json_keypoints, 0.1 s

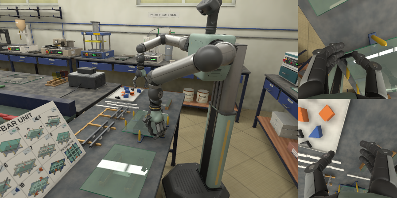R 444 -382 985, -2 1 -100, -100 -2 2, 67, tips 0 -44 145, 23 40 147, 0 41 147, -23 40 147. L 434 311 925, -3 1 -100, 65 -76 -3, 19, tips 0 21 145, 23 -16 146, 0 -16 146, -23 -24 148. Base. Camera 601 1156 1456, -14 -92 -36, -99 14 3
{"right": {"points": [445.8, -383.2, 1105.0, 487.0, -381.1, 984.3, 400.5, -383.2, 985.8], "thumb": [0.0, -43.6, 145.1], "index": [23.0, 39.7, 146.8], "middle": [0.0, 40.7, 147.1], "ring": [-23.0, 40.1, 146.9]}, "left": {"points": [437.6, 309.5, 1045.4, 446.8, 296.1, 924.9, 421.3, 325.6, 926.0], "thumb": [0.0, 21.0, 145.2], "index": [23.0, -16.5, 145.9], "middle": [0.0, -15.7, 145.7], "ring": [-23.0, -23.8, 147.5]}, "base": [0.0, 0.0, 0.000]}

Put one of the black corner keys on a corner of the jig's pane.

{"right": {"points": [486.0, -390.2, 1097.8, 518.8, -388.5, 977.0, 447.1, -390.8, 978.8], "thumb": [0.0, -38.1, 145.1], "index": [23.0, 27.7, 146.8], "middle": [0.0, 29.7, 147.1], "ring": [-23.0, 28.6, 146.9]}, "left": {"points": [438.2, 309.9, 1046.7, 450.4, 293.1, 926.1, 419.1, 329.6, 927.4], "thumb": [0.0, 26.5, 144.7], "index": [23.0, -22.5, 145.9], "middle": [0.0, -21.8, 145.7], "ring": [-23.0, -28.9, 147.0]}}
